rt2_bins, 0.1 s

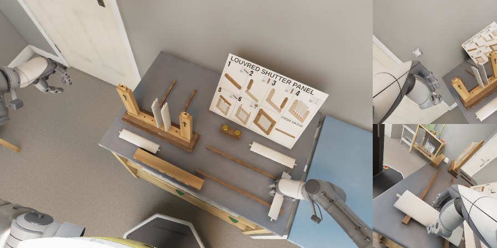R 438 -438 29, 0 -1 -100, 21 98 -1, 27, tips 14 21 134, 25 64 133, 6 64 132, -11 43 72. L 504 368 445, 19 -10 -98, -94 27 -21, 15, tips 16 -33 134, 25 -64 136, 6 -64 135, -11 -41 63. Base. Camera 185 -133 1100, 40 12 -91, 26 -97 -2

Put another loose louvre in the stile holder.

0 128 128 128 128 128 128 217 128 128 128 127 125 127 128 125 126 128 128 128 128 128 128 128 128 128 218 128 128 128 128 128 128 128 128 128 128 128 128 128 128 128
